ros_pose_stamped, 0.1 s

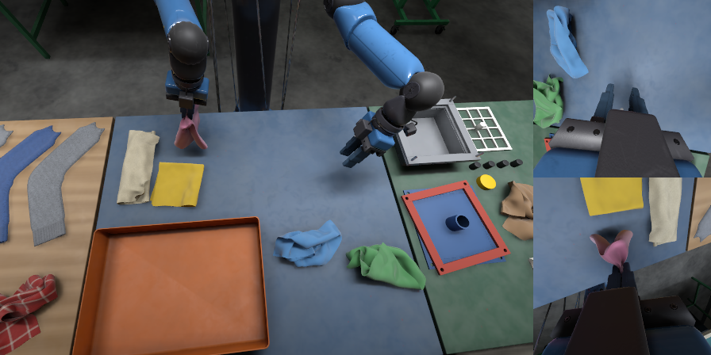R 315 -181 146, 1 -24 -97, 3 -97 24, 6. L 437 262 141, 19 -34 -92, -98 1 -21, 30. Base. Camera 738 10 704, -39 5 -92, 0 100 6
right_pose: {position: {x: 0.3152, y: -0.1812, z: 0.1464}, orientation: {x: 0.992, y: 0.013, z: 0.004, w: 0.123}}
right_gripper: {position: 0.0060}
left_pose: {position: {x: 0.4366, y: 0.2615, z: 0.1414}, orientation: {x: 0.678, y: -0.707, z: 0.195, w: 0.051}}
left_gripper: {position: 0.0302}
base: {forward: 0.0000, left: 0.0000, turn_left: 0.000}

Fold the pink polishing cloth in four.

right_pose: {position: {x: 0.3088, y: -0.2077, z: 0.1409}, orientation: {x: 0.986, y: 0.013, z: 0.005, w: 0.166}}
right_gripper: {position: 0.0063}
left_pose: {position: {x: 0.4363, y: 0.2614, z: 0.1414}, orientation: {x: 0.678, y: -0.707, z: 0.195, w: 0.051}}
